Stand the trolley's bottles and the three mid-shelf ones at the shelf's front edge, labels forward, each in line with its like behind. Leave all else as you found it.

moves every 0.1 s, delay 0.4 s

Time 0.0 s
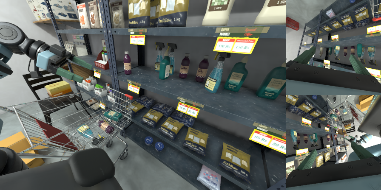C531 R550510247456541580413504450110e615541164 L445532351582555515487492599110e365538285 E547531

hold
Re500502505
Re501508512
Re501510516
R501502500e500510514
R503506497499500498500 L501499501502501502500
R506513494498499496500 L503497504505503503500
R510522490498499496500 L507493510507505505500
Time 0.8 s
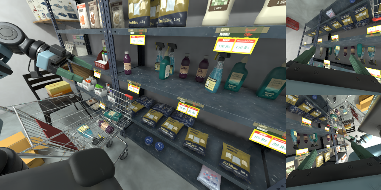C531 R550510247456541580413504450110e615543166 L445532351582555515487492599110e365538285 E547531

R514530486498498496500 L511488516509506507500
R519538483497497496500 L517483523511507508500
R521543481497496496500 L521480528513508509500
R520544480497496496500 L523480530513508509500
